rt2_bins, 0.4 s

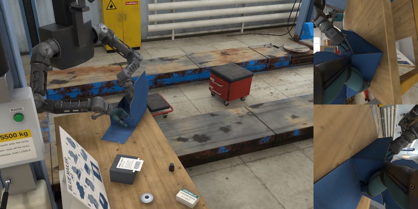R 591 -143 841, 75 14 -65, -33 93 -18, 0, tips 16 36 124, 22 49 125, 5 48 123, -12 45 120. L 519 72 843, 61 37 -70, -33 92 20, 7, tips 17 -39 123, 21 -61 125, 4 -62 124, -12 -62 121. Base. Camera 1614 -1296 1879, -49 71 -51, 82 57 1

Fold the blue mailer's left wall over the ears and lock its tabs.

0 128 129 132 127 129 129 205 128 111 129 130 146 130 128 141 129 127 145 129 130 128 128 125 126 126 255 128 123 125 128 132 127 128 131 128 128 129 127 128 128 128
